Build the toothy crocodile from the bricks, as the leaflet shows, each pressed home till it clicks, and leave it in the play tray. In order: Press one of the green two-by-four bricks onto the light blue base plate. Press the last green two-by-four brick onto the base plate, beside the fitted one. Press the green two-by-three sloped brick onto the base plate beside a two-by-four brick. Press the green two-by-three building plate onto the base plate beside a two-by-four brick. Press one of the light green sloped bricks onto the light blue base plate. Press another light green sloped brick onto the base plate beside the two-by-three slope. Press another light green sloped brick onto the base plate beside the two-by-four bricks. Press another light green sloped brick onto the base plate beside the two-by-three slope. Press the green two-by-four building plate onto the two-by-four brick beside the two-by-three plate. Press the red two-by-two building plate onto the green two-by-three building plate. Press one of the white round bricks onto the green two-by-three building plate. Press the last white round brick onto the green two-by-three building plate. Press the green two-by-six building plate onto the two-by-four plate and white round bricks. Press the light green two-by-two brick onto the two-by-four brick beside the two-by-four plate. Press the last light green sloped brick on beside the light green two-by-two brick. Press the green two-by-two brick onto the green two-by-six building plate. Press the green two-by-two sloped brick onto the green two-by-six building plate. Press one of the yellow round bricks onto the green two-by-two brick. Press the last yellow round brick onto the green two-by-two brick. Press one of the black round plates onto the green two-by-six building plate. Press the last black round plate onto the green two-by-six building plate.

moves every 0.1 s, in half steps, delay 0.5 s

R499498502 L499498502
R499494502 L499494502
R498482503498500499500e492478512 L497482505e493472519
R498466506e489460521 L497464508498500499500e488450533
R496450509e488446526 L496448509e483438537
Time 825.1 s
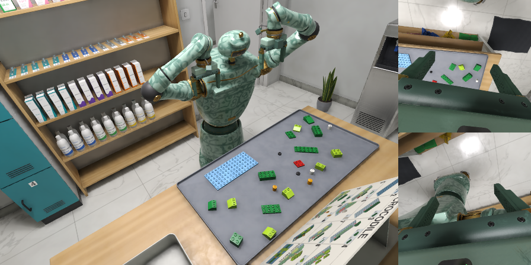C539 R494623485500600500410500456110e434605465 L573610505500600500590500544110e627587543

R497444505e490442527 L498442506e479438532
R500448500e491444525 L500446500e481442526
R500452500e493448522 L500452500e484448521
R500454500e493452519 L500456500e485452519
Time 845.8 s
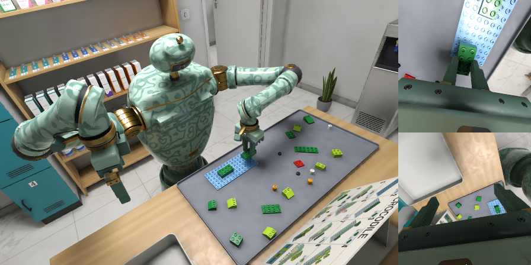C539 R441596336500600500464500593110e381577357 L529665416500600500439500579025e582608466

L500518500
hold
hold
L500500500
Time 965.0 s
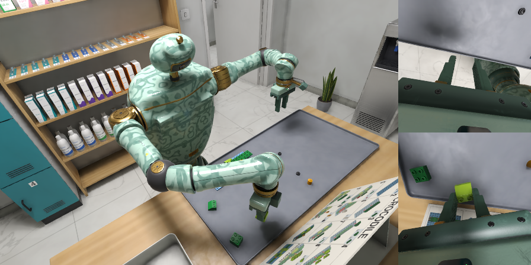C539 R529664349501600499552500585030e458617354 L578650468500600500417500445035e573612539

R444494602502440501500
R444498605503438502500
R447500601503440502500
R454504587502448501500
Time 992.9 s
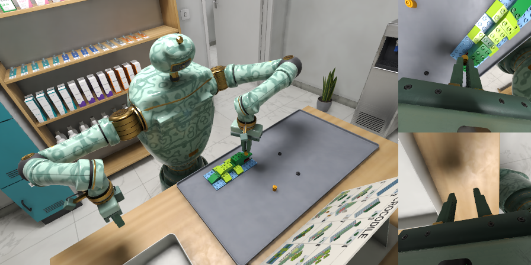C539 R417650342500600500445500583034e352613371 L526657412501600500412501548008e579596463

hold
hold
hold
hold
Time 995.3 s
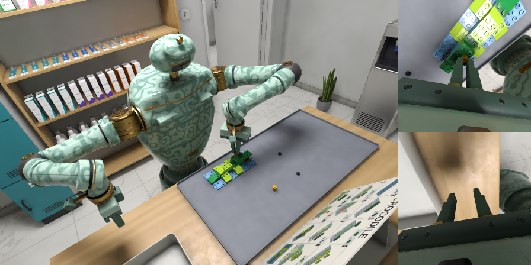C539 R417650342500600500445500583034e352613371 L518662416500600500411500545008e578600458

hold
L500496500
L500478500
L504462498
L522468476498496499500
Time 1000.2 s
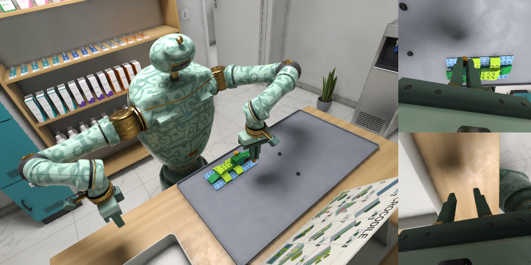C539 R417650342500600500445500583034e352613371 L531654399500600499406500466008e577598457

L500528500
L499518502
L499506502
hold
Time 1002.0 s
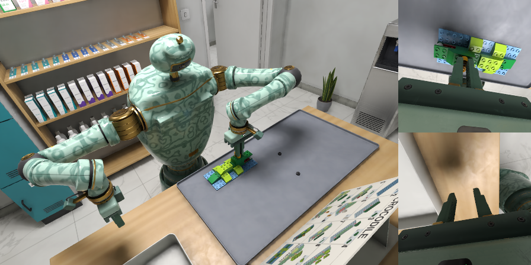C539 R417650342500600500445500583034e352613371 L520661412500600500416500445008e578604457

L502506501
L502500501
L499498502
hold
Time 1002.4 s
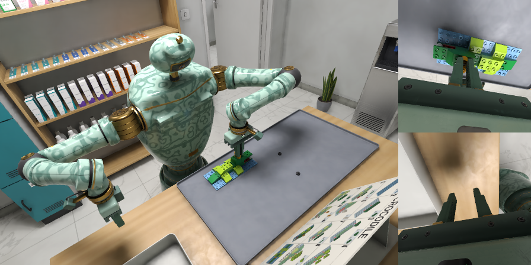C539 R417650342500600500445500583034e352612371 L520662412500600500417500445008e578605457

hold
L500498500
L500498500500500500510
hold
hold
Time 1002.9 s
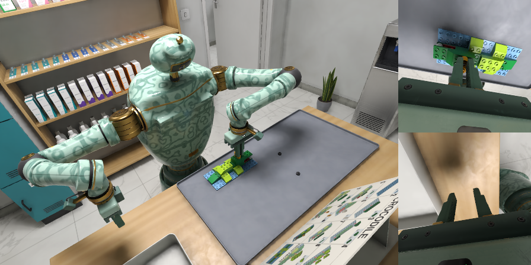C539 R417650342500600500445500583034e352613371 L520662412500600500416500445008e578605457

hold
L502496501
L502478501
L504462500
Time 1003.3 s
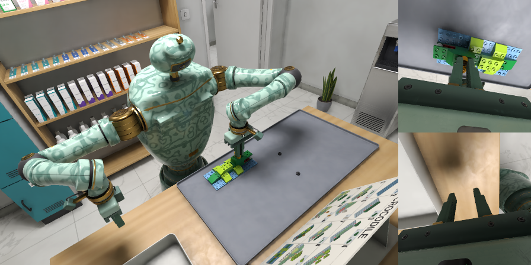C539 R417650342500600500445500583034e352613371 L520662412500600500416500445018e578605457

L531468492
L561484482
L585498479
L594502475
L596506474
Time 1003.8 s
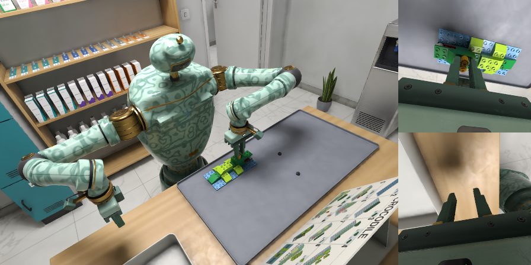C539 R417650342500600500445500583034e352613371 L521660412500600500416500445018e578604457

L597510472498500499496
L598516473
L597520475
L594526475
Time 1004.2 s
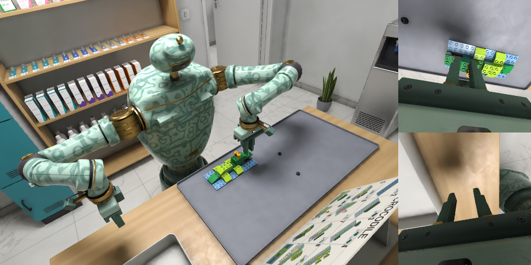C539 R417650342500600500445500583034e352613371 L532656409500600500417500445018e581601463

L590534475
L579546477
L567554481
L541550488
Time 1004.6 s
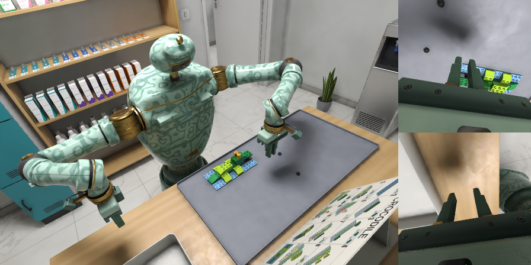C539 R417650342500600500445500583034e352613371 L553658403500600500416500445014e583601469

L518538495
L504520498
L500508500
hold
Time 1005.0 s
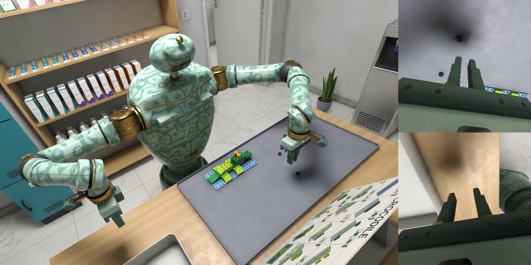C539 R417650342500600500445500583034e352613371 L571665397500600500417500445014e583605470

hold
L500512500
L500524500
L500526500
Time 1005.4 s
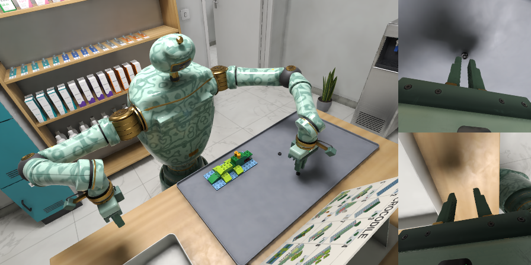C539 R417650342500600500445500583034e352613371 L577673396500600500416500445014e583609468

L499520502
L497512501
L499506502
L500502500
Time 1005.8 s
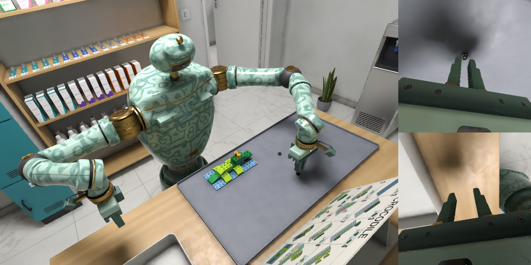C539 R417650342500600500445500583034e352612371 L577674396500600500416500445014e583610468

hold
hold
L499500502500500500486
hold
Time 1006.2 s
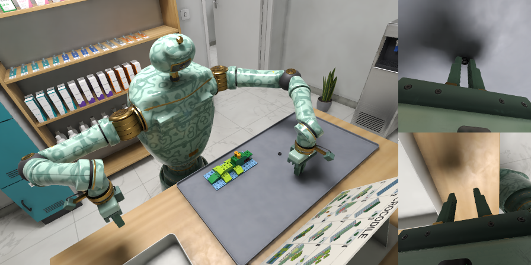C539 R417650342500600500445500583034e352613371 L577679395500600500417500445014e583612468

hold
hold
hold
hold
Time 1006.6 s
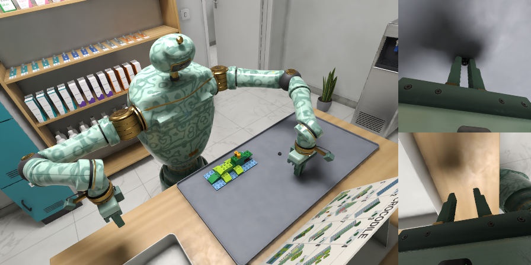C539 R417650342500600500445500583034e352613371 L577680395500600500416500445014e583613468

L499478502
L497456501
L488436507
L476430515
L454434530
L435444542
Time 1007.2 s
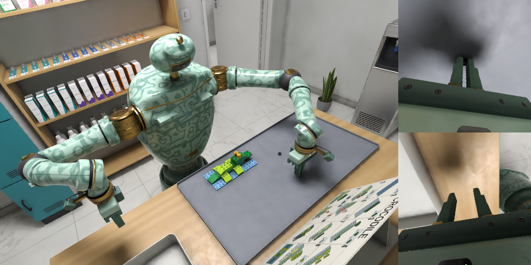C539 R417650342500600500445500583034e352613371 L577679396500600500416500445008e583613468

L424458548
L417472551
L415484555
L413492553
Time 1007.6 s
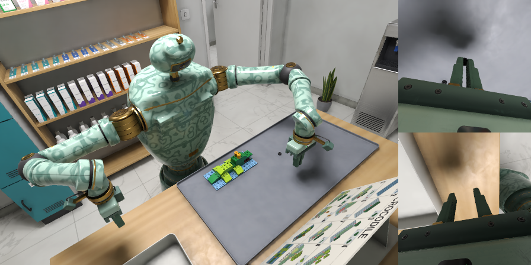C539 R417650342500600500445500583034e352613371 L574666398500600499417500445008e584606470

L412500555
L413510553
L420522551
L431532544
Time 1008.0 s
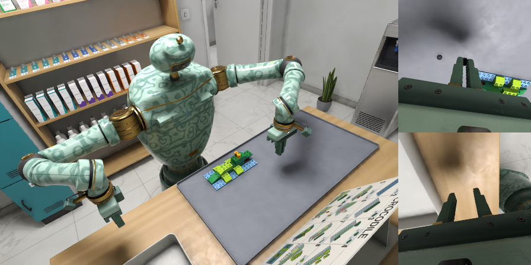C539 R417650342500600500445500583034e352613371 L558658408501600499416500445008e585602476

L453536529
L473532516
L488520507
hold
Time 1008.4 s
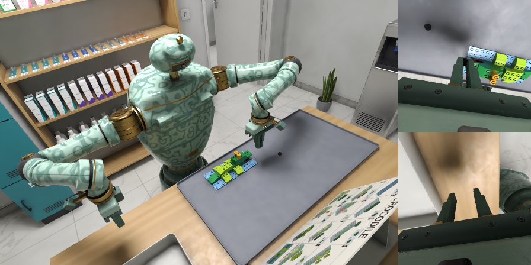C539 R417650342500600500445500583034e352613371 L540659419501600499417500445008e585603477

hold
hold
hold
hold
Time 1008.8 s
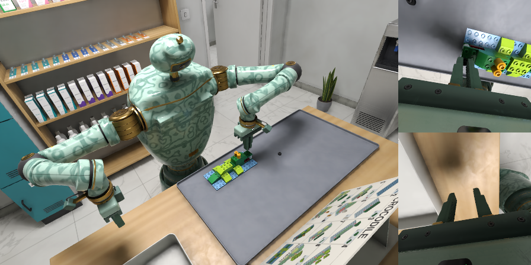C539 R417650342500600500445500583034e352613371 L531666425500600500417500445008e585607474

hold
L502506501
L502512501
L502512501
L500506500e500496500
L500504500
L500504500
L500510500
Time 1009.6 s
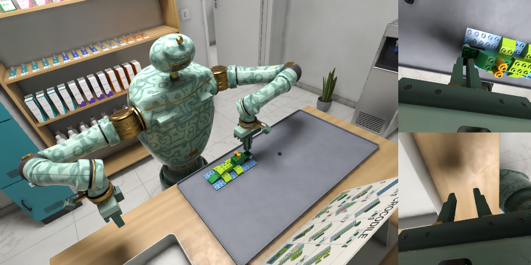C539 R417650342500600500445500583034e352613371 L531668425500600500416500445008e585608474

L499512502
L499512502
L499514502
L500514500502500501500
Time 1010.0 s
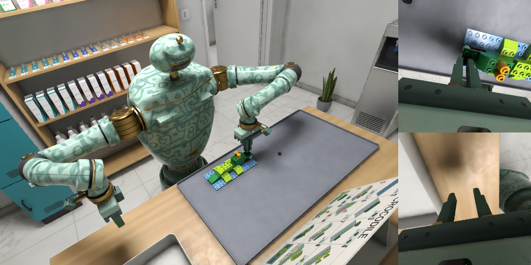C539 R417650342500600500445500583034e352612371 L532669425500600500416500445008e585608474

hold
L499506502
L499500502
L499498502
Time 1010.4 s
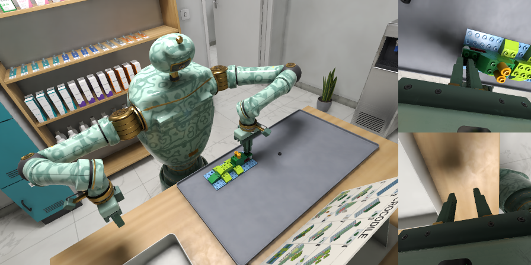C539 R417650342500600500445500583034e352612371 L532670425500600499416500445008e585609474

hold
hold
hold
L500498500500500500510
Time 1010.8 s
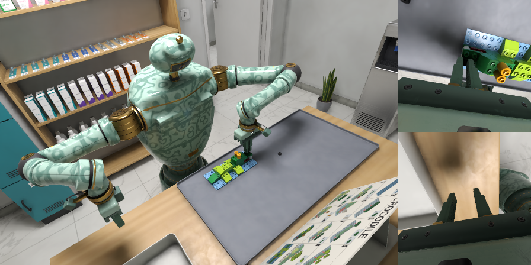C539 R417650342500600500445500583034e352612371 L532670425500600500416500445008e585609474

hold
hold
hold
L500496500
L500478500
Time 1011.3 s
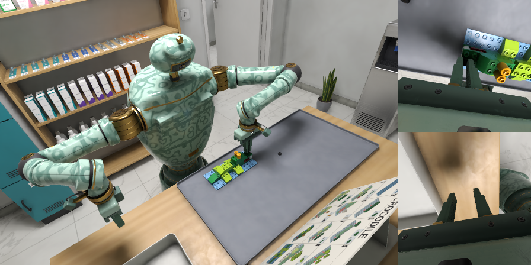C539 R417650342500600500445500583034e352612371 L531670425500600500416500445011e585609474

L504460500
L529462502
L560478503
L582492503
L592502502
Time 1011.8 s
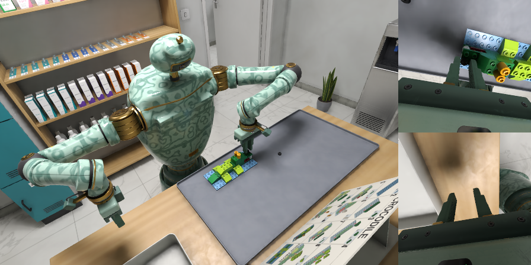C539 R417650342500600500445500583034e352612371 L531669425500600500416500445018e585609474

L593510503
L592518502498500499496
L584530502
L573540502
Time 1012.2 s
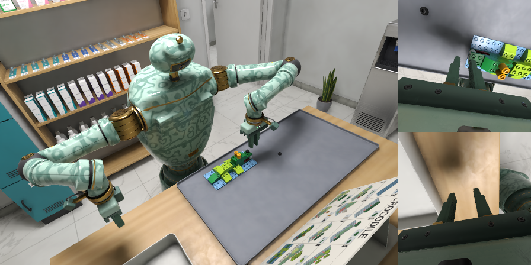C539 R417650342500600500445500583034e352612371 L540663425500600500416500445018e586605480

L547540501501500498500
L523532501
L507518500
L500506500
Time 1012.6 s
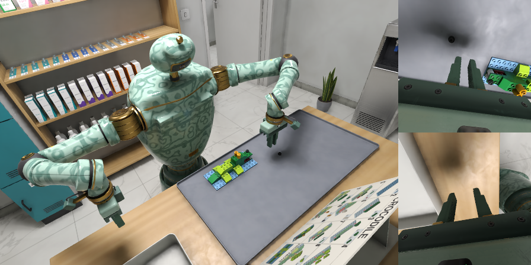C539 R417650342500600500445500583034e352612371 L560666425499600500416499445014e587606492

hold
hold
L500512500
L500524500
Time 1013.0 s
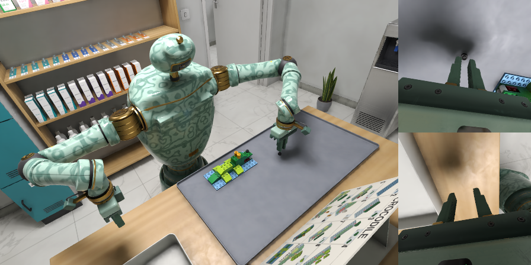C539 R417650342500600500445500583034e352612371 L568673425500600500416500445014e587609495

L499528502
L497522501
L497514501
L500506500
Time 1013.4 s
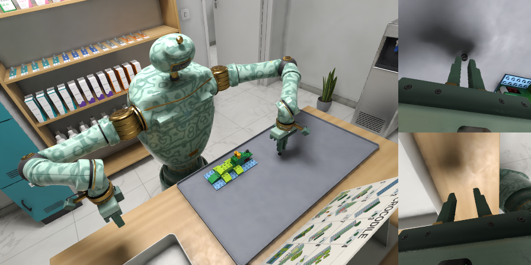C539 R417650342500600500445500583034e352612371 L568674425500600500416500445014e587610495

hold
hold
L500500500500500500486
hold
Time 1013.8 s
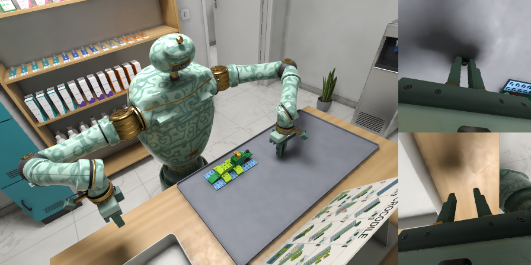C539 R417650342500600500445500583034e352612371 L568679425500600500416500445014e587612494

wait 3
L499500502
hold
hold
L499478502
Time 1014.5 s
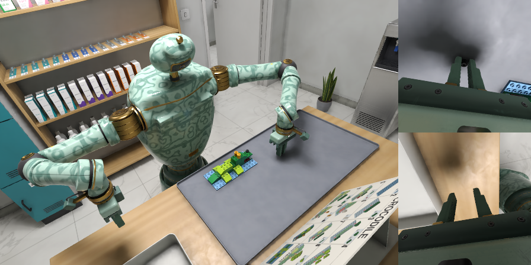C539 R417650342500600500445500583034e352612371 L568680425500600500416500445014e587612494

L497456501
L482438498
L461434494e498464484
L434442488
L410456485
L397470483
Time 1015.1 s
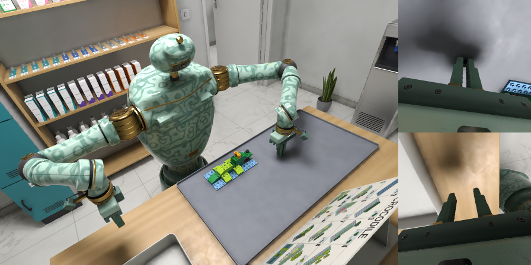C539 R417650342500600500445500583034e352612371 L568678425500600500416500445008e587612494

L397482483
L412494486
L433500490
L463508495
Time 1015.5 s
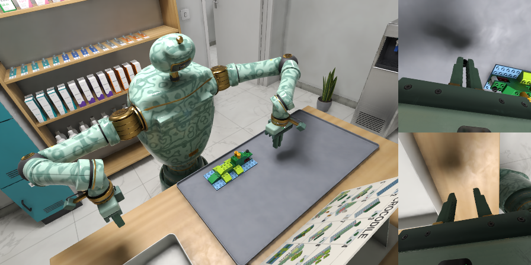C539 R417650342500600500445500583034e352612371 L560665423501600500416500445008e587605491

L487514499
L499522502
L500526500
L500520500
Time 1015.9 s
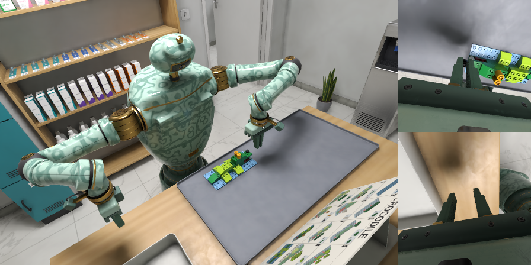C539 R417650342500600500445500583034e352612371 L540661420501600500416501445008e585604477

hold
hold
hold
hold
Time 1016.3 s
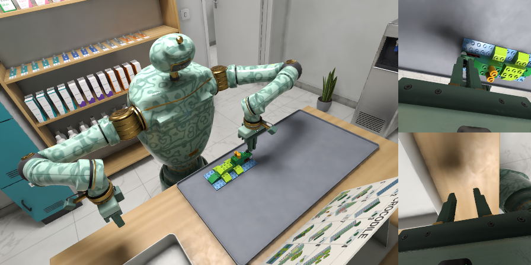C539 R417650342500600500445500583034e352612371 L535664419500600500416500445008e584606473

L497504505
L493510510
L495510508
L500508504
L499506502
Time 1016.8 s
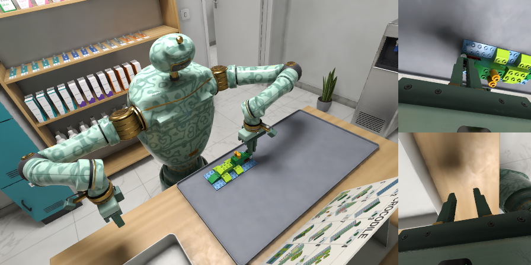C539 R417650342500600500445500583034e352612371 L535667419500600500416500445008e585607473

L499506502
L500508500
L500512500
L500512500
